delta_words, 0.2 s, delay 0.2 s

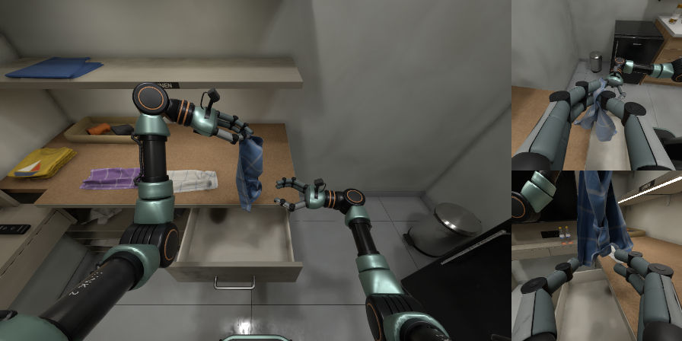R 83 526 415, -98 0 18, 18 0 98, 50, tips 0 -34 146, 12 33 147, -12 33 147. L -27 308 444, 87 47 14, 12 6 -99, 0, tips 0 3 145, 12 -2 147, -12 -5 147. Base. Head 0 45. Camera 1490, 0 71 70, 100 0 0

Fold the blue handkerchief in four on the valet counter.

R right 0 open 1t500499500i500500500m500500500 L right 0t500476485i500519489m500522488 B500500500 E500500
